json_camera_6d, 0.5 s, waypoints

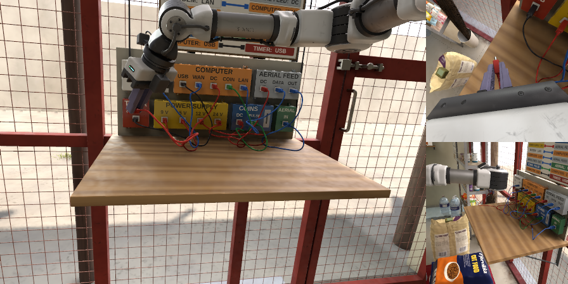R -186 -84 649, -51 70 50, 57 -16 80, 12. Base. Camera 231, 7 -96 -26
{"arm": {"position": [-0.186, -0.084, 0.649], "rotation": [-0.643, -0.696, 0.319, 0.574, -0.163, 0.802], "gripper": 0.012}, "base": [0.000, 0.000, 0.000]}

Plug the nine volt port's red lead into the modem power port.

{"arm": {"position": [-0.222, -0.186, 0.732], "rotation": [-0.261, -0.826, 0.500, 0.910, -0.037, 0.413], "gripper": 0.000}, "base": [0.000, 0.000, 0.000]}
